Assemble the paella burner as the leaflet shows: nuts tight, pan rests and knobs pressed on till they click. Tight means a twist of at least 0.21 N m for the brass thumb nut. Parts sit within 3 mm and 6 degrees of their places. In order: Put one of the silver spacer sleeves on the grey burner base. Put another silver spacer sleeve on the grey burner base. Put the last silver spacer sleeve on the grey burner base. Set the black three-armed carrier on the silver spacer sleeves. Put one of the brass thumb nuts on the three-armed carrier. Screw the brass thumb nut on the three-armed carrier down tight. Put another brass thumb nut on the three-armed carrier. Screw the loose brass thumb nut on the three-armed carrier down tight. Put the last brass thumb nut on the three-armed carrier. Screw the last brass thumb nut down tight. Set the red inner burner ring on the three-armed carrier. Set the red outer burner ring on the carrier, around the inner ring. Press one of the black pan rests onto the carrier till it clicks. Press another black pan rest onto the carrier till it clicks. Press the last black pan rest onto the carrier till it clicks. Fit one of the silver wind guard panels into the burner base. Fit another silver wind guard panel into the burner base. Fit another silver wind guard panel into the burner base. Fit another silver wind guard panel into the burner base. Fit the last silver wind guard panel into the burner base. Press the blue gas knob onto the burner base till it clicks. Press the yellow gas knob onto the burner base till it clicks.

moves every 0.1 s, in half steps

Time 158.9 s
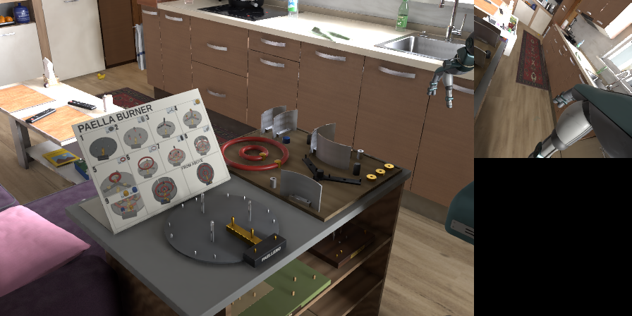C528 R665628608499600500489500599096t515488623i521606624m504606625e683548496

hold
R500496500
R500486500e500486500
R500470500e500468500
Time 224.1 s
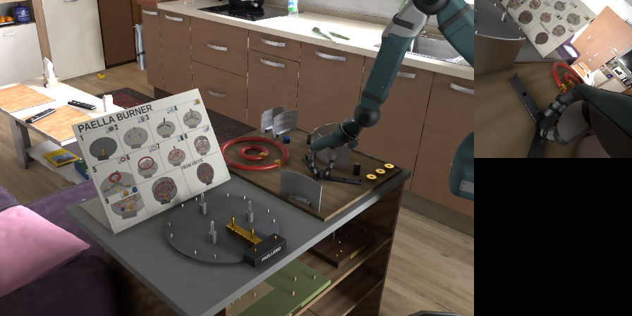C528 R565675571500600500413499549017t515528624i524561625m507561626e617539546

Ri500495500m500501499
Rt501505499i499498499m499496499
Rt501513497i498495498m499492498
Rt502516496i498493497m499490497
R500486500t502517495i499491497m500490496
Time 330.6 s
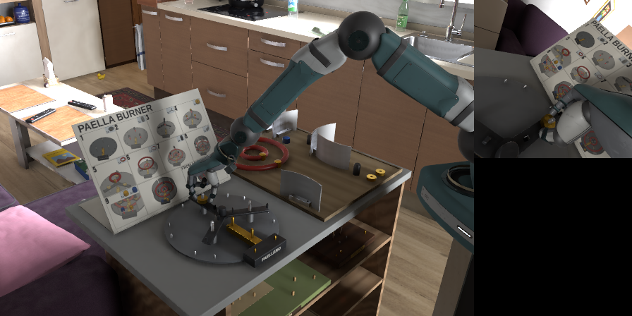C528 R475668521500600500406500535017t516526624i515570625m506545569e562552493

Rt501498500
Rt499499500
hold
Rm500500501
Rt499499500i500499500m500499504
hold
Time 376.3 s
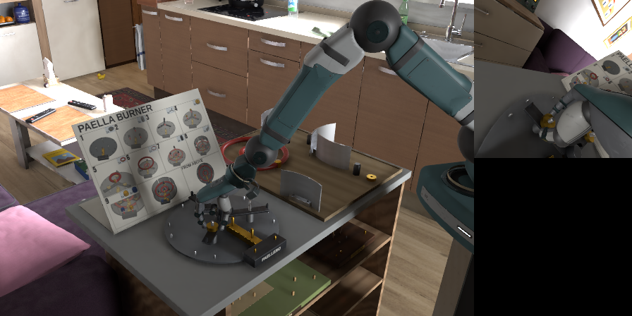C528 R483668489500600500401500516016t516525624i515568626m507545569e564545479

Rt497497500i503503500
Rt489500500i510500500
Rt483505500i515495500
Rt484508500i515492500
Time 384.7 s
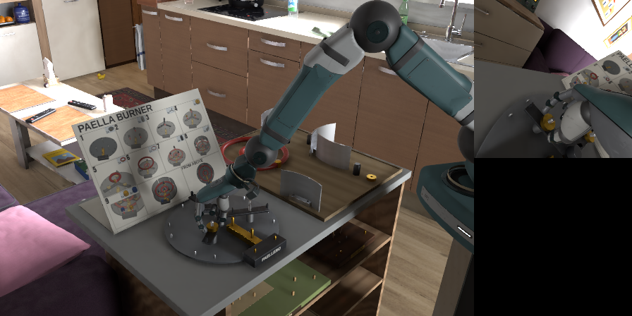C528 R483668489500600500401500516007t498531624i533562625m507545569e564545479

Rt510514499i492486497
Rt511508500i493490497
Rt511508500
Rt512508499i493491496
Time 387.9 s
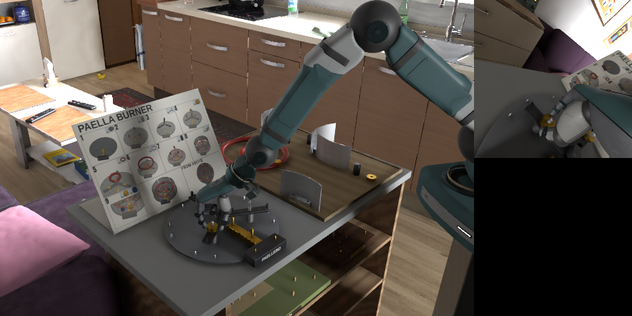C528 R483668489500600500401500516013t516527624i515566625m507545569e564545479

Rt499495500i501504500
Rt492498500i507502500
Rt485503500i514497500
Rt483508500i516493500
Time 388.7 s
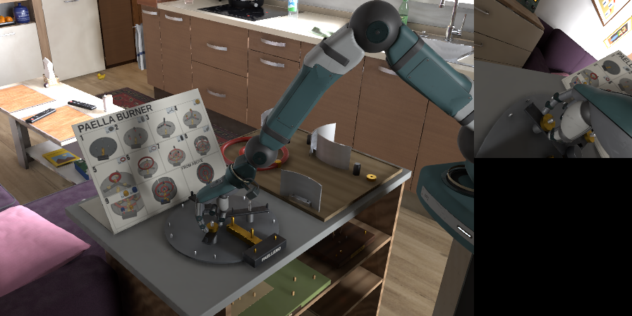C528 R483668489500600500401500516004t500533624i531560625m507545569e564545479

Rt512508500i493490497
hold
Rt512508498i493490496
Rt513509497i493490495
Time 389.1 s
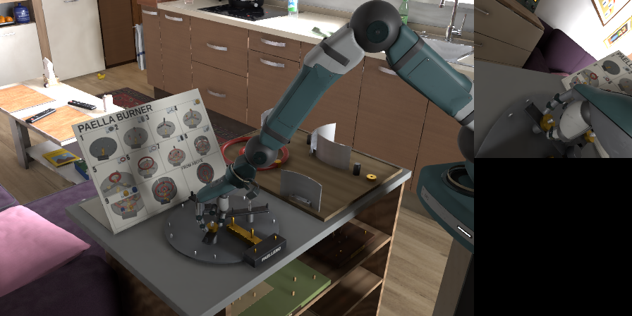C528 R483668489500600500401500516006t502532624i528561626m507545569e564545479

Rt513510496i492490495
Rt514511496i493489495
Rt513513496i493488496
Rt512514496i495487496
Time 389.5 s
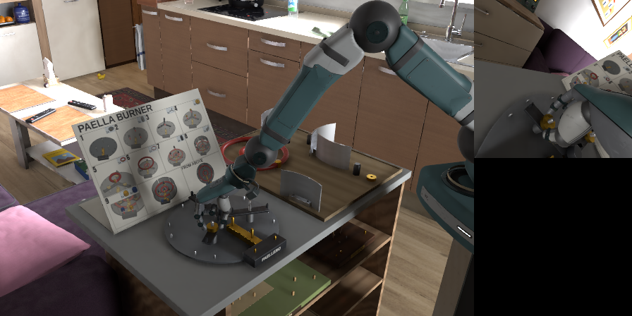C528 R483668489500600500401500516012t510528624i520565625m507545569e564545479

hold
Rt504499500i498501500
Rt502496499i498504500
Rt501495500i499504500
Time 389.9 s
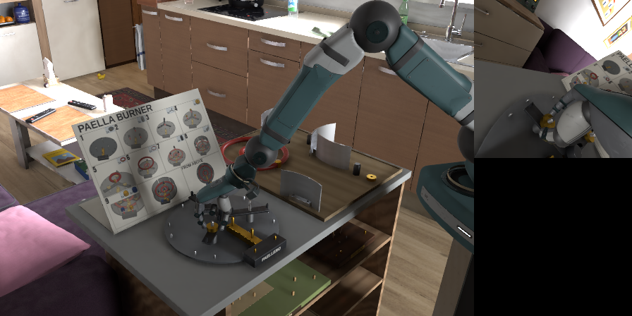C528 R483668489500600500401500516016t516525624i515568625m507545569e564545479

Rt496497500i504503500
Rt488501500i511499500
Rt483506500i516494500
Rt484508500i514492500
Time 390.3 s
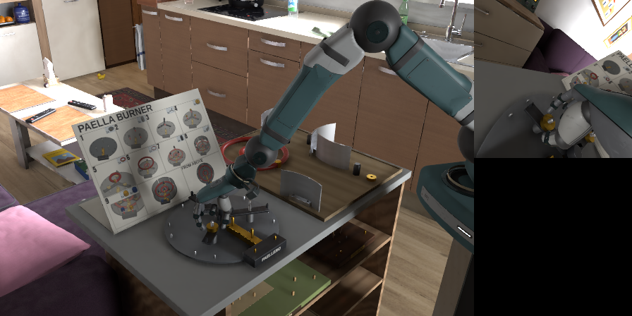C528 R483668489500600500401500516017t505524624i526569626m507545569e564545479

Rt494510500i506491499
Rt504512499i497489498
Rt510514498i492486496
Rt512508499i493489497
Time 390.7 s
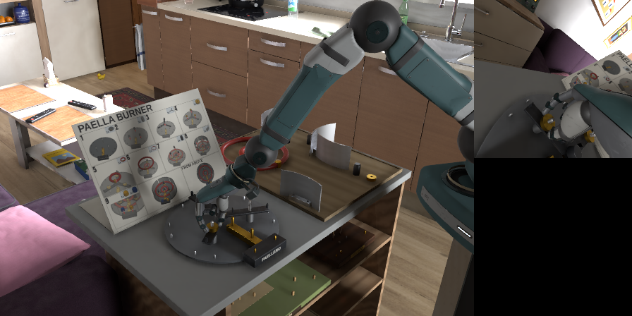C528 R483668489500600500401500516003t500534624i530559625m507545569e564545479

Ri494490497
Rt512508499i494490496
Rt512509498i493490496
Rt513509497i493490495
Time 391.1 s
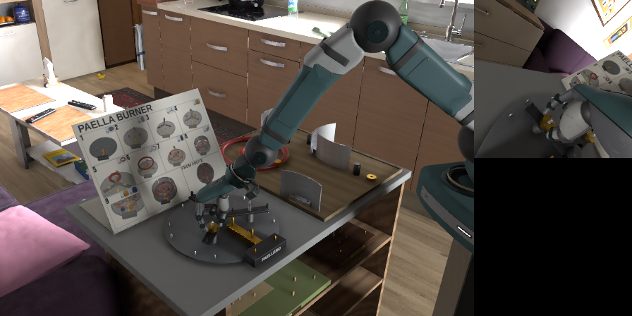C528 R483668489500600500401500516006t503531624i528561625m507545569e564545479

Rt513510497i492490496
Rt513512496i493489495
Rt512513496i494488496
Rt511514496i496487496
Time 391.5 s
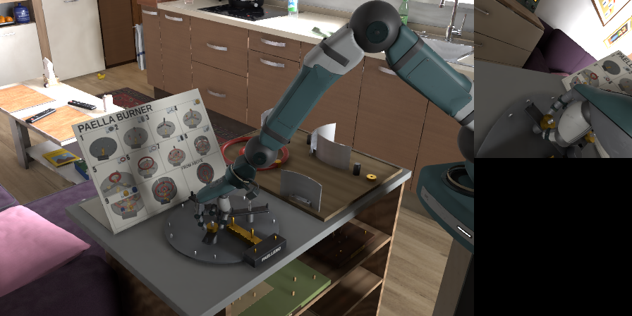C528 R483668489500600500401500516013t510527624i519566625m507545569e564545479

Rt505499500i497501500
Rt502497500i498503500
Rt501496500i500504500
Rt498497500i503503500
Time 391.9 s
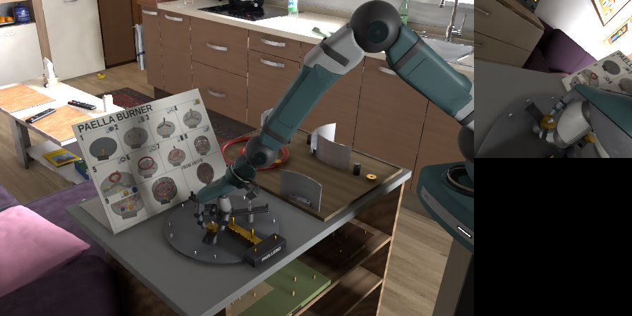C528 R483668489500600500401500516018t515524624i515569626m507545569e564545479

Rt492499500i509500500
Rt486504500i514496500
Rt484508499i514493499
Rt490509499i508492499
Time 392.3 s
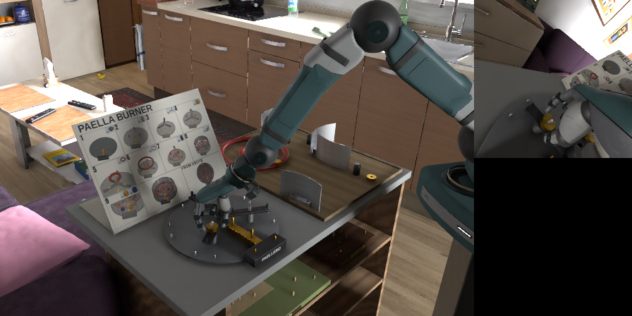C528 R483668489500600500401500516017t504525625i527568626m507545569e564545479

Rt500511500i500490499
Rt509513499i494487497
Rt511513498i492486496
Rt511506499i493490497
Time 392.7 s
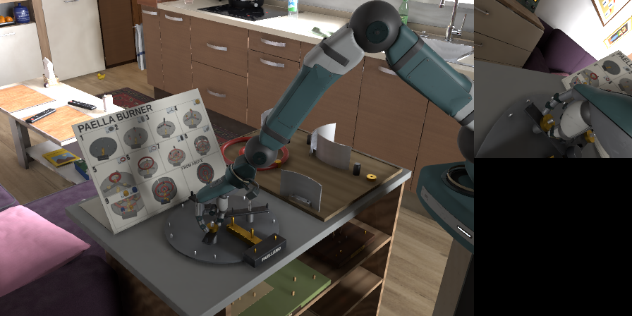C528 R483668489500600500401500516000t501537624i530559625m507545569e564545479

hold
Ri494490497
Rt510507499i495490496
hold
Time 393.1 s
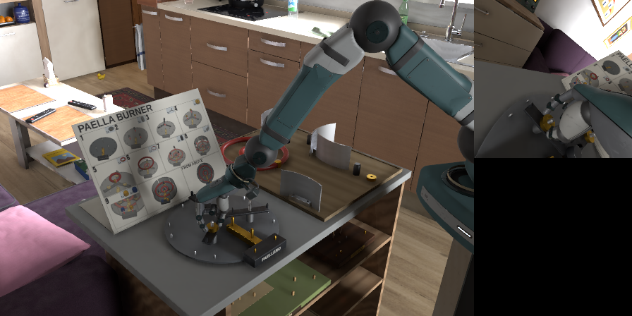C528 R483668489500600500401500516005t503533624i528561626m507545569e564545479

Ri495490496
Rt510509498
hold
hold
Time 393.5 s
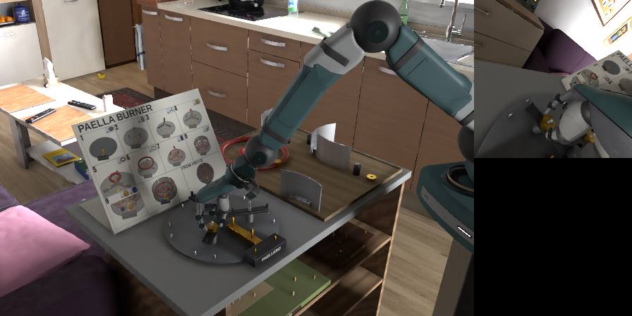C528 R483668489500600500401500516008t504531624i527562626m507545569e564545479

Rt505511498i497490496
Rt500503499i501497498
Rt496497500i503503500
Rt498496500i502504500
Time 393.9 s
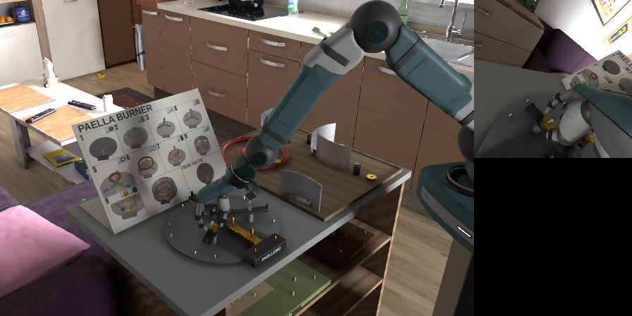C528 R483668489500600500401500516008t503530624i528563625m507545569e564545479

Rt502494500i497505500
Rt509494500i492505500
Rt512495500i488504500
Rt499500500i501500500
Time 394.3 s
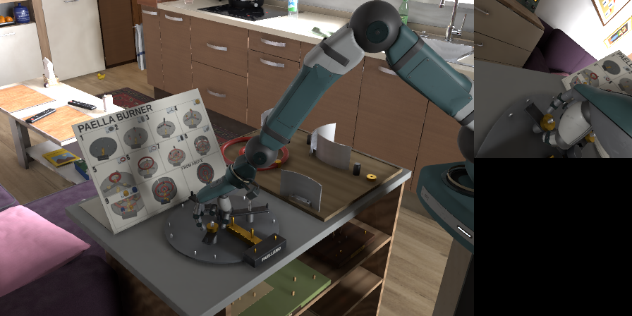C528 R483668489500600500401500516019t509523624i521570625m507545569e564545479

Rt501500500i499501500m500499502
Rt505499500i497501500m499499505
Ri494502500
Rt505505500i495499500
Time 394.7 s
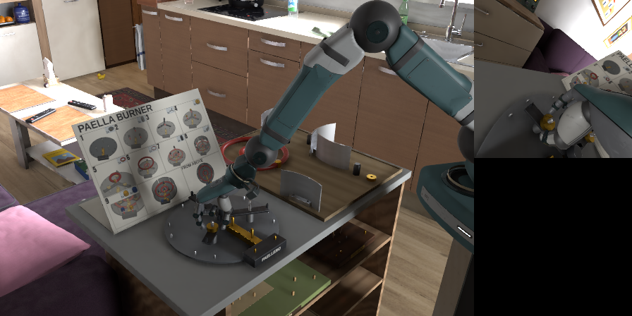C528 R483668489500600500401500516019t512523624i519571625m506543573e564545479

Rt501504500i497497500m500500501
Rt500504500
Rt500499500i499495500
Ri500495500
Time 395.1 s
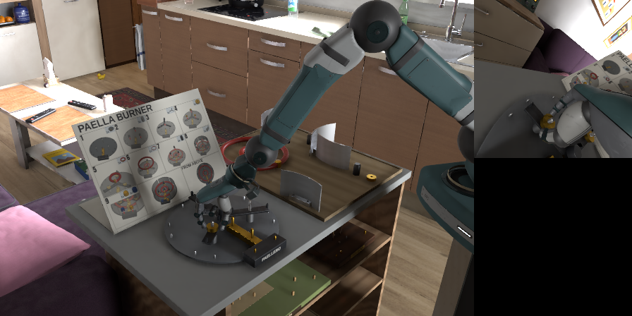C528 R483668489500600500401500516016t515525624i515568626m506543574e564545479

Rt501500500i500499500
Rt501506499i501495498m500500499
Rt501511498i502490497m500500497
Rt501513497i502487497
Rm500500497
Rm500500497
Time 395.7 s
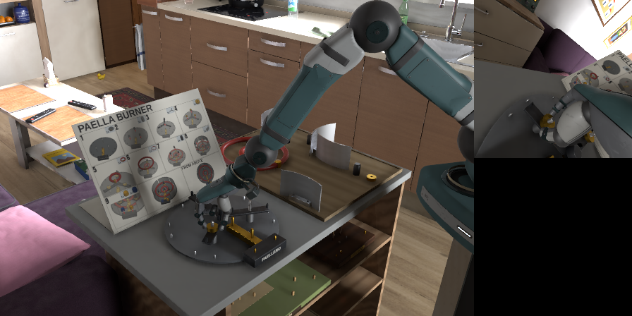C528 R483668489500600500401500516013t515527624i516566625m506543571e564545479

Rm500500497
Rm500500497
Rm500500497
hold
Rm500500497
